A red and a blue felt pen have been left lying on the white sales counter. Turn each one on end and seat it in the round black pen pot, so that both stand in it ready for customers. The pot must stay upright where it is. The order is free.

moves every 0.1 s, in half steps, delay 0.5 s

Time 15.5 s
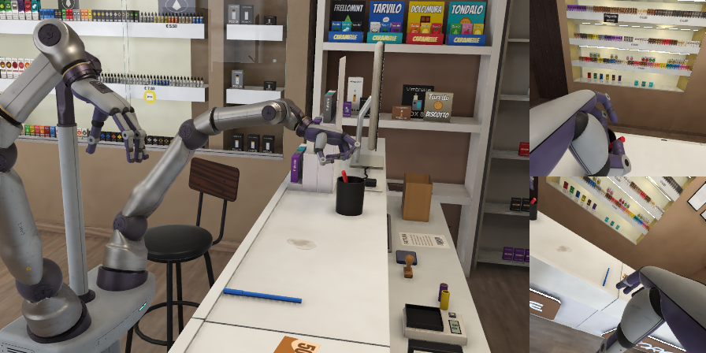C515 R425558522500600500592500461106t516488636i528615637m505616638r482616634 L556586620523575438403519486011t517472613i525426614m505464598r489469588

L451498422520524482500
L450502417520524482500
L449504415520522482500
L448508411520524482500
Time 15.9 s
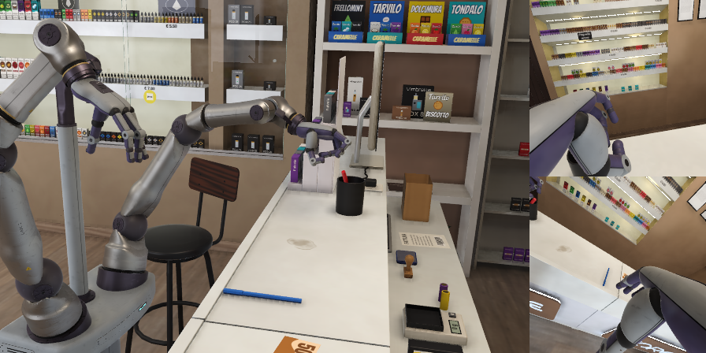C515 R425558522500600500592500461106t516488636i528615637m506616638r482616634 L548583609524581446406533507011t517472613i525426614m505464598r489469588

L450512410520524484500
L449512406520522484500
L449514406518520482500
L449516408518522482500
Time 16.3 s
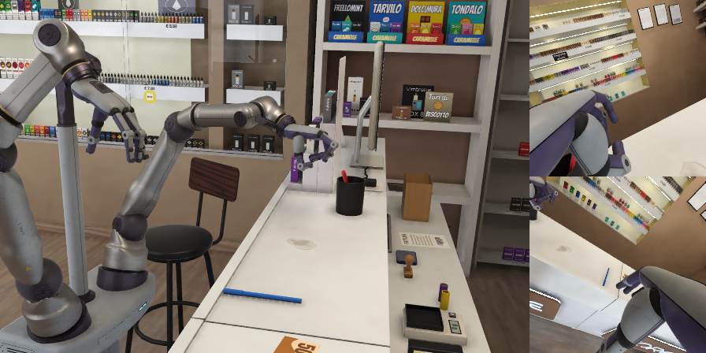C515 R425558522500600500592500461106t516488636i528615637m505616638r482616634 L538583593528585455415543529011t517472613i525426614m505464599r489469588

L451518408518522484500
L451520408518520484500
L452522410518520484500
L454524409518522484500
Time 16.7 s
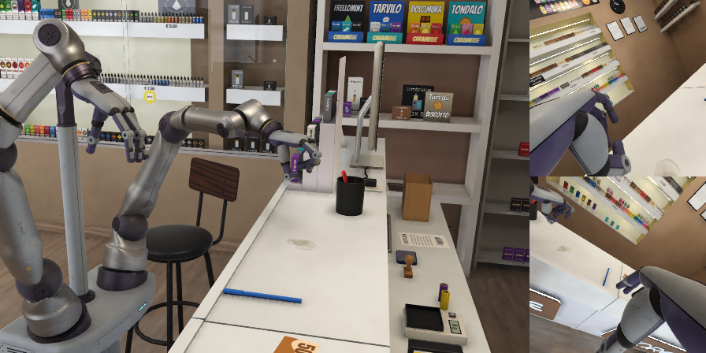C515 R425558522500600500592500460106t516488636i528615637m505616638r482616634 L527585573532588464427547550011t517472613i525426614m505464599r489469588

L456526411518522482500
L454528409518522482500
L454530409518522482500
L456532411520522482500
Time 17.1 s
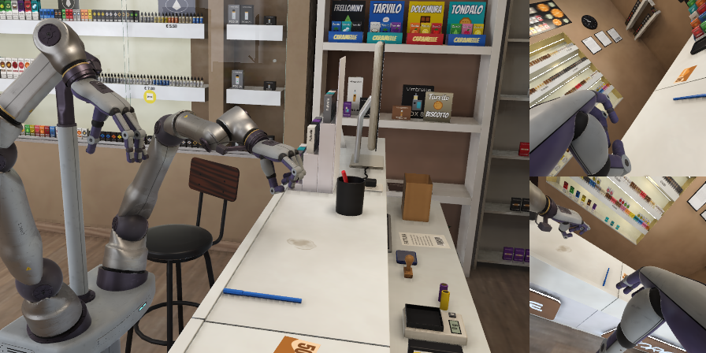C515 R425558522500600500592500460106t516488636i528615637m506616638r482616634 L516589553539588472443547567011t517472613i525426614m506464599r489469588

L459536414520524482500
L460538418520524482500
L465538427520522482500
L466540433520522482500
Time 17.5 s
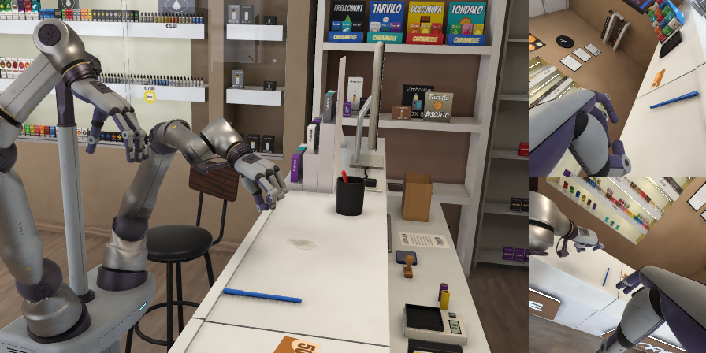C515 R425558522500600500592500461106t516488636i528615637m506616638r482616634 L506595533546586478461542582011t517472613i525426614m505464599r489469588

L473542441520522482500
L475544447520522482500
L480548458518520484500
L486546471511514489500
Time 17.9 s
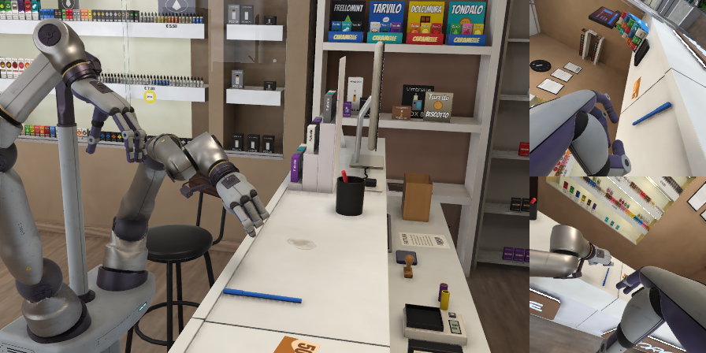C515 R425558522500600500592500460106t516488636i528615637m505616638r482616634 L497602514554582483482532593011t517472613i525426614m505464599r489469588

L491544482507510494500
L496524493503504497500
hold
L500500500
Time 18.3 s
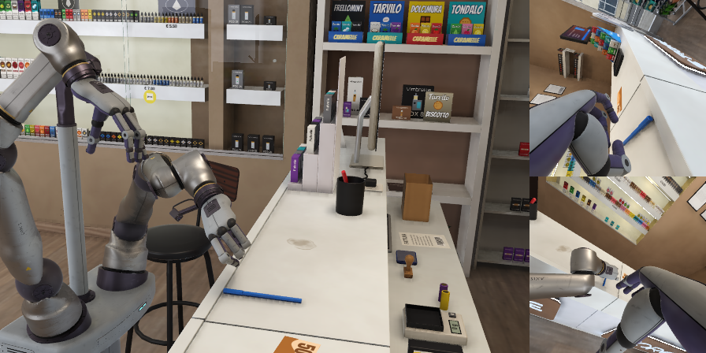C515 R425558522500600500592500460106t516488636i528615637m505616638r482616634 L490612500562577486501517599011t517472613i525426614m506464599r489469588

hold
L500504500t500496500i500504500
L502514499t500495500i499505500
L502522499
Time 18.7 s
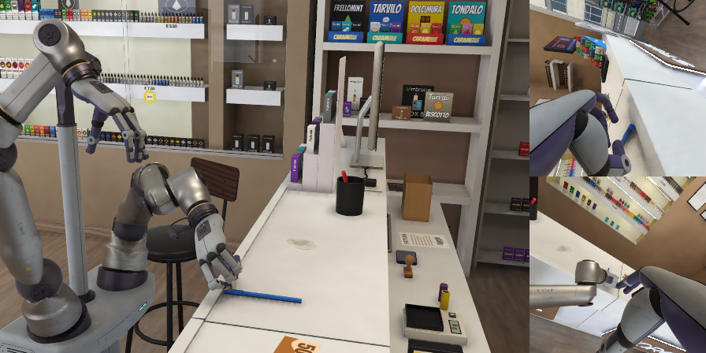C515 R425558522500600500592500461106t516488636i528615637m506616638r482616634 L489620496566574486510510599011t517472613i525426614m506464599r489469588

L500522500t500497500i500505500
L498520501i500505500
L500514500t500498500i500505500
L500508500t500497500i500505500
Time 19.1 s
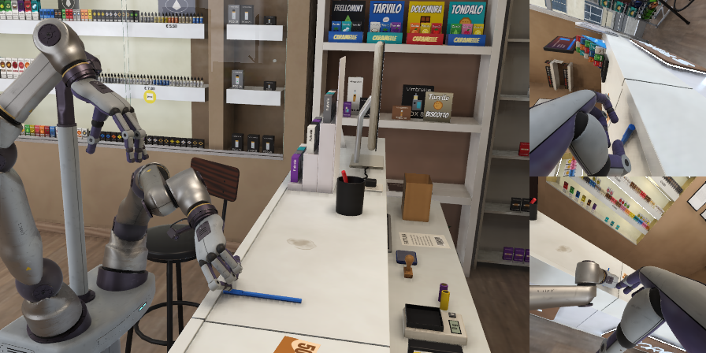C515 R425558522500600500592500461106t516488636i528615637m505616638r482616634 L488620496566574486510510599010t517472613i525427614m506464599r489469588

Li500505500
Lt500497500
Lt500497500i500504501
Lt500498500i500500501
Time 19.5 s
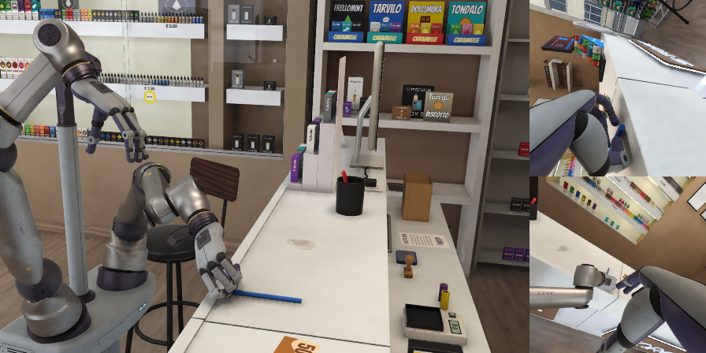C515 R425558522500600500592500461106t516488636i528615637m505616638r482616634 L489625496566574486509510599002t517467613i525433614m505464599r489469588

Lt500500498i500501499m500500499r500500499
Lt501498498i500502498m500502495r500501495
L502504501t501496497i500504497
L504494505m500502495r500501495
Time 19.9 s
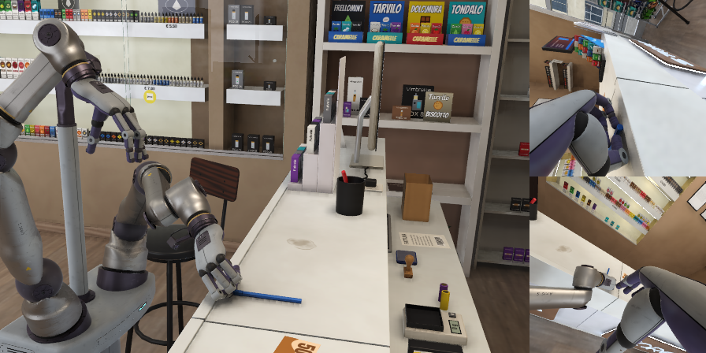C515 R425558522500600500592500461106t516488636i528615637m505616638r482616634 L488625496566574486510511599000t517463613i524439613m506464599r489469588

L507482510499498502500t500496498i499505498m500502495r500501495
L511468518495494504500t500498498i500504499m500502495r500501495
L513458525489490505500t500500499i500503500m500502495r500501495
L515452531486484508500m500501495r500501495
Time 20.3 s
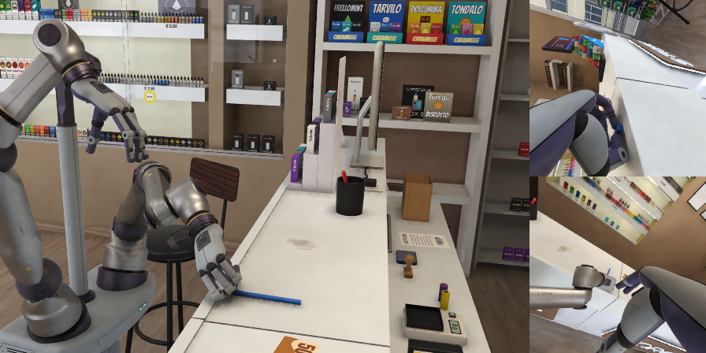C515 R425558522500600500592500461106t516488636i528615637m506616638r482616634 L488625496566574486510511599000t517462612i524439613m506464597r489470587

L519450536483480513500i500502499r500500496
L523448544481480514500r500500498
L525442553479478514500m500499499r500500501
L529438558478476517500
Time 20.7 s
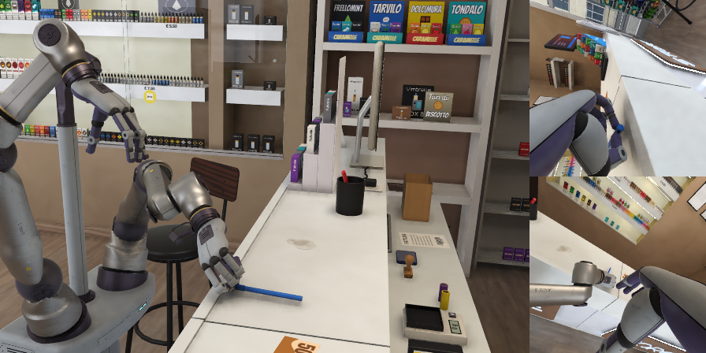C515 R425558522500600500592500461106t516488636i528615637m505616638r482616634 L490622498565575486507512599000t517461613i524440613m506467591r489471580

L532438564478476517500
L533440566477476515500
L534438569477476515500
L535442573479476514500
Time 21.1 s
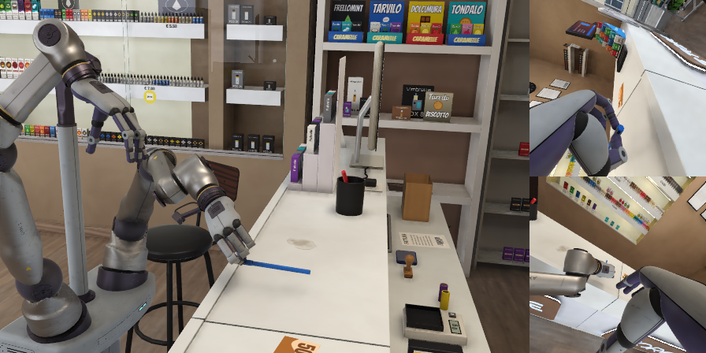C515 R425558522500600500592500461106t516488636i528615637m505616638r482616634 L494611506561578484492525597000t517462613i524440614m506468586r489471575

L539442578479476514500
L539446580479476514500
L540448582480476516500
L540450582479478514500
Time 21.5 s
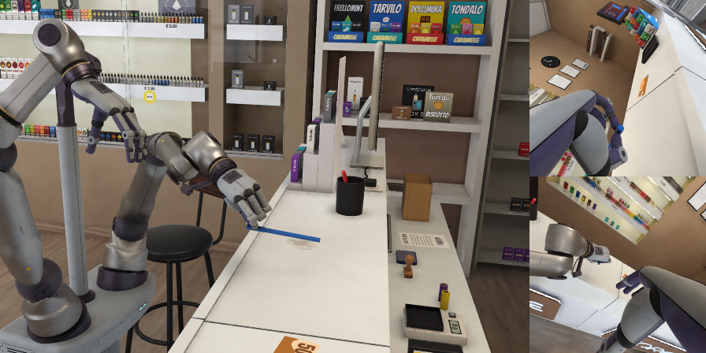C515 R425558522500600500592500461106t516488636i528615637m506616638r482616634 L501595522553582480469541586000t517462613i524440613m506467585r489472576

L542454584479478514500
L543456588479478514500
L543460586481478514500
L542462590481478514500
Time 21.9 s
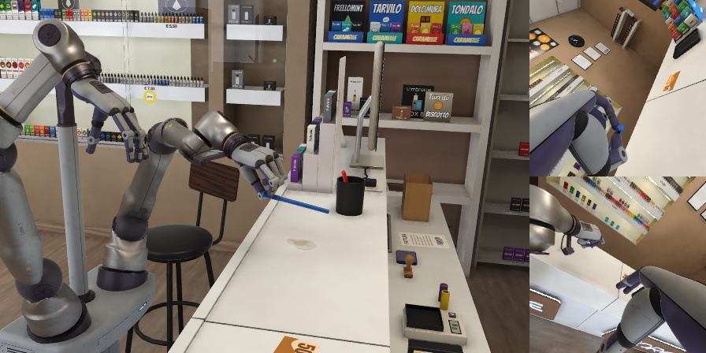C515 R425558522500600500592500461106t516488636i528615637m505616638r482616634 L508584537549584476452549572000t517462613i524440613m506467585r489472576

L544468589479478514500
L544472591479476514500
L544476591481476514500
L545480593481478514500
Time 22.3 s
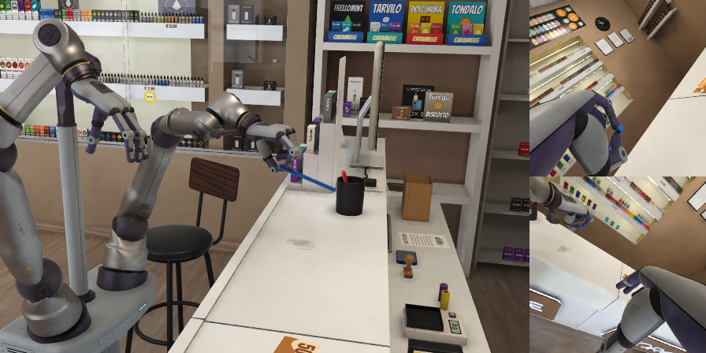C515 R425558522500600500592500461106t516488636i528615637m506616638r482616634 L517574555543585469435553554000t517462613i524440613m506467585r489472576

L545484593479478514500
L545490595479476514500
L545496593481476514500m500500501
L545502593481478514500
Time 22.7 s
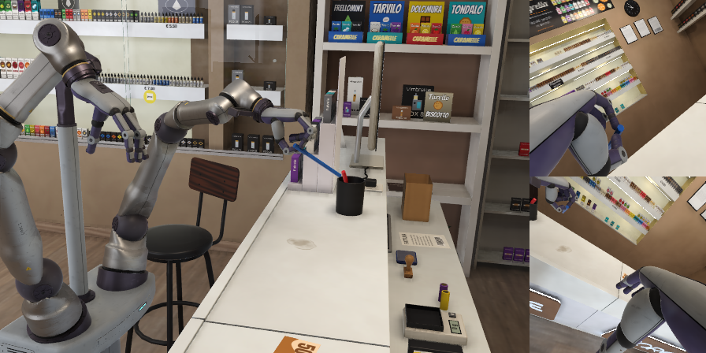C515 R425558522500600500592500461106t516488636i528615637m506616638r482616634 L527567575540584463422552534000t517462613i524440613m506467585r489472576

L545506593479478514500
L541514586481478514500
L535516573484482511500t500498499i500502499
L530516562488484508500
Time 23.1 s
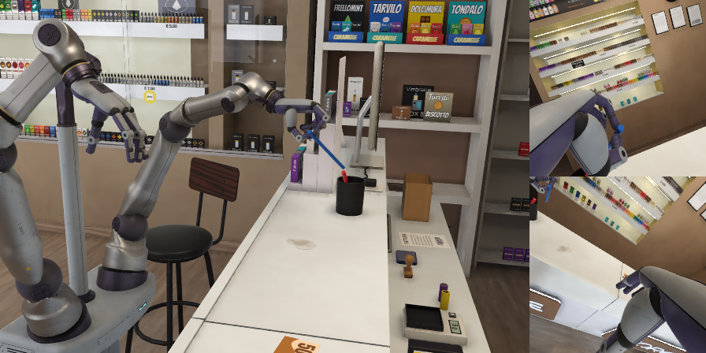C515 R425558522500600500592500461106t516488636i528615637m506616638r482616634 L537563596538581456412547511000t517462613i524440613m505467585r489472576

L522514548491488507500
L510508522
L504502507
hold
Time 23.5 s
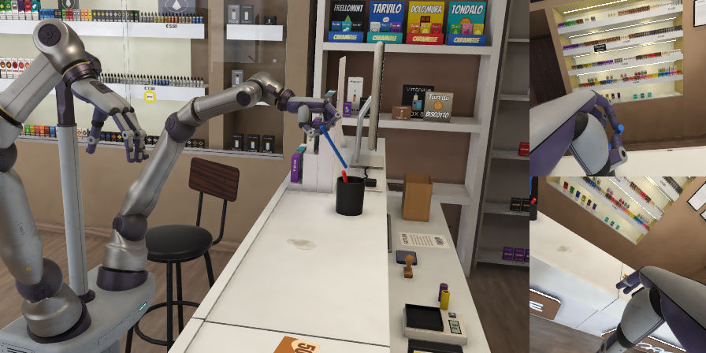C515 R425558522500600500592500461106t516488636i528615637m506616638r482616634 L546565616537578449408537489000t517462613i524440613m506467586r489472576

hold
L505520495496496507500
L512542490492494515500
L521558492491492519500
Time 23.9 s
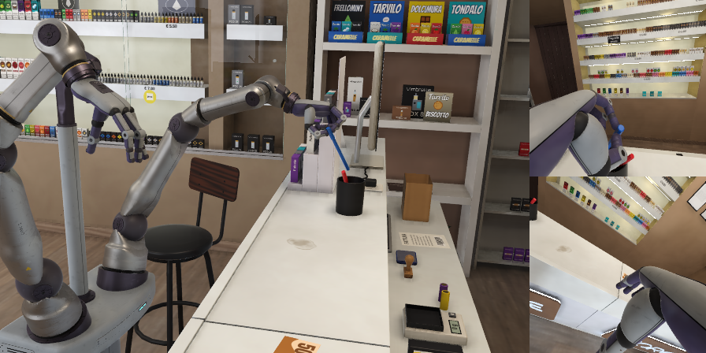C515 R425558522500600500592500461106t516488636i528615637m506616638r482616634 L551568626537576447407531479000t517461614i524440614m506467586r489472576

L525564499489490522500
L526564505489490522500
L523560506491490519500
L519552507494492516500
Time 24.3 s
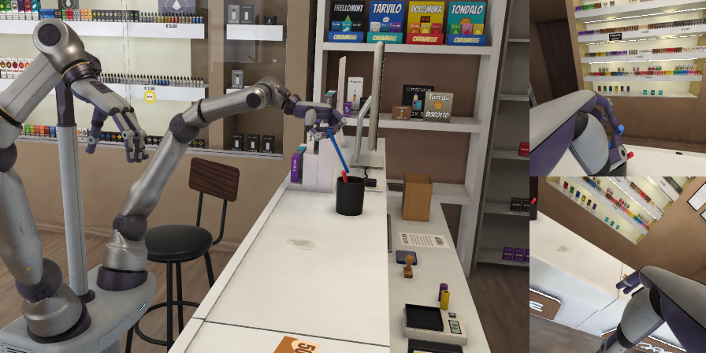C515 R425558522500600500592500461106t516488636i528615637m505616638r482616634 L552571625535576446407527477000t517461614i524440614m506467586r489472576

L514542504495496512500
L507530504498498507500
L502520499
L500510500
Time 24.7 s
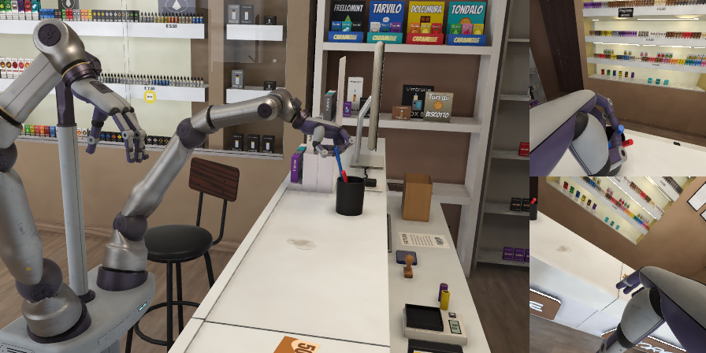C515 R425558522500600500592500461106t516488636i528615637m506616638r482616634 L557584625527577442405510469000t517461614i524440614m505467586r489472576

hold
hold
hold
L500500500t500500499i500501500
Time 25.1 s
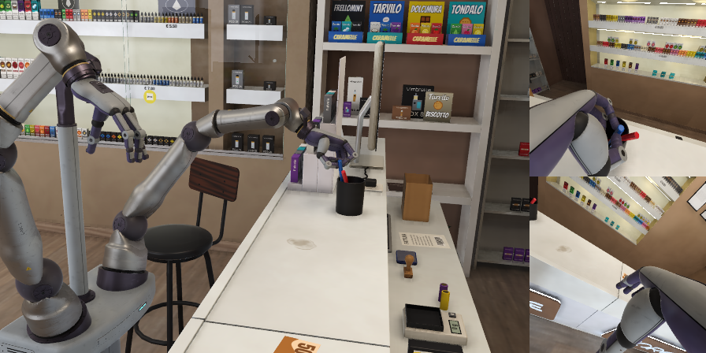C515 R425558522500600500592500461106t516488636i528615637m506616638r482616634 L559593626523577440406502466000t517461614i524440614m505467586r489472576

L501500502t499500500i500500501
L501498502t500501500i500499500
L501498502t500502500i500498500
L499498502t500503500i500497500
L499496504t500503500i500497500
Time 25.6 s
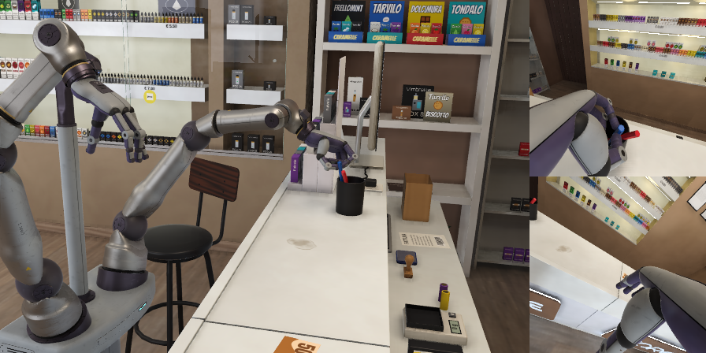C515 R425558522500600500592500461106t516488636i528615637m505616638r482616634 L559593626523577440406502466000t517461614i524440614m506467586r489472576

L497488513t501507501i501491500m500499505r500499505
L492478523t500508500i501489500m500498509r500499508
L480460541m500497509r500498509
L468450555m500498507r500499507
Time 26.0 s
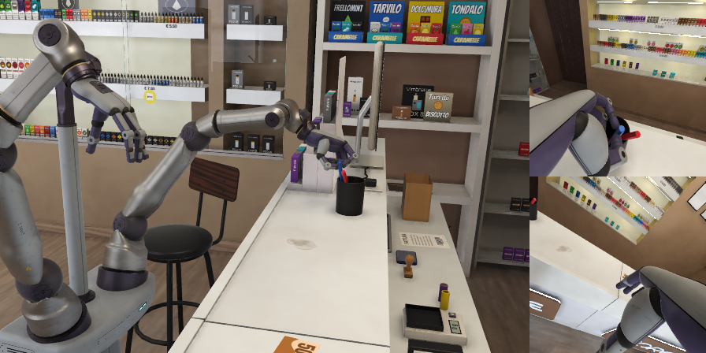C515 R425558522500600500592500461106t516488636i528615637m506616638r482616634 L559593626523577440406502466000t517463614i524438614m506467586r489472576

L450446560t500500499r500499504
L437450555m500499502
L434460546500500500500m500499501r500499501
L443472533
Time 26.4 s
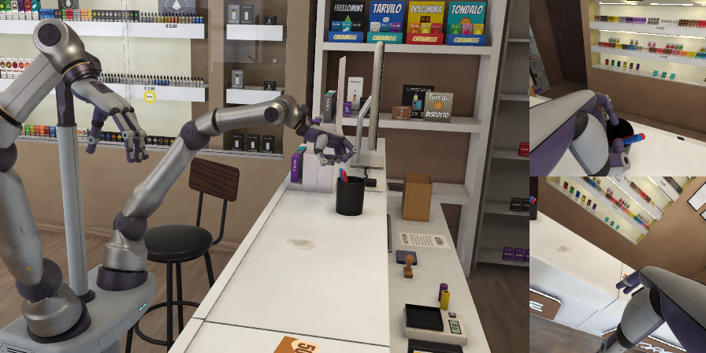C515 R425558522500600500592500461106t516488636i528615637m506616638r482616634 L557589630523577440406502466008t517471614i525428614m505466593r489471582

L467486516
L489496505
hold
hold
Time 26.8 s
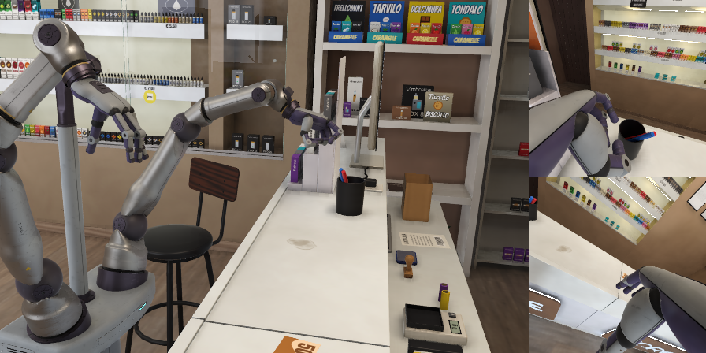C515 R425558522500600500592500461106t516488636i528615637m506616638r482616634 L546578643524577440406502466011t517472613i525426614m506464598r489470587

hold
hold
hold
hold
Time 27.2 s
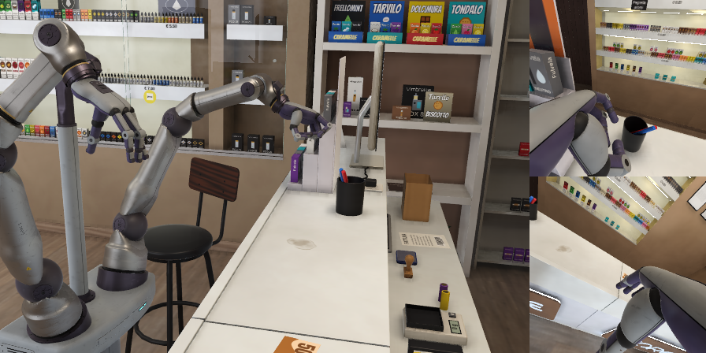C515 R425558522500600500592500460106t516488636i528615637m506616638r482616634 L540576646524577440406502466011t517472613i525426614m505463598r489469588

hold
hold
hold
hold
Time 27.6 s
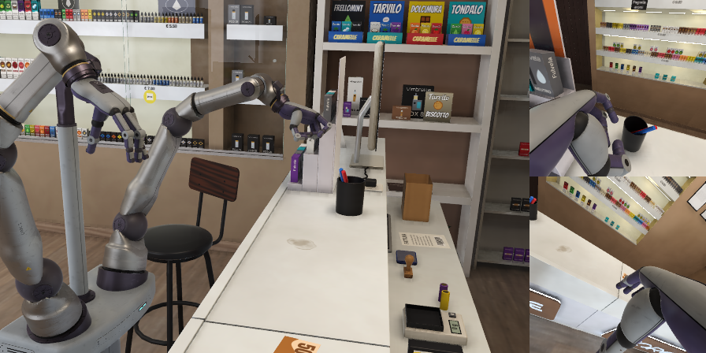C515 R425558522500600500592500461106t516488636i528615637m505616638r482616634 L540576646524577440406502466011t517472613i525426614m506463598r489469588

hold
hold
hold
hold
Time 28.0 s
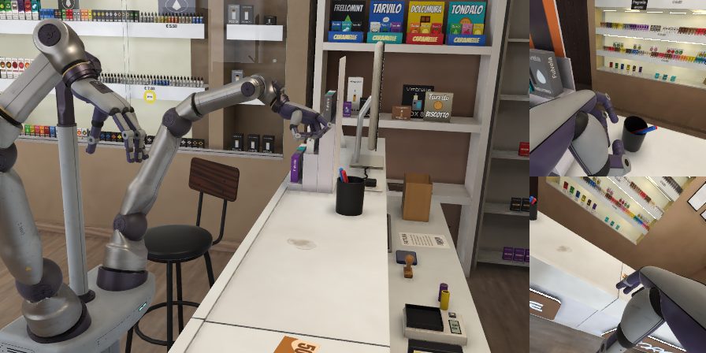C515 R425558522500600500592500461106t516488636i528615637m506616638r482616634 L540576646523577440406502466011t517472613i525426614m506463598r489469588

done
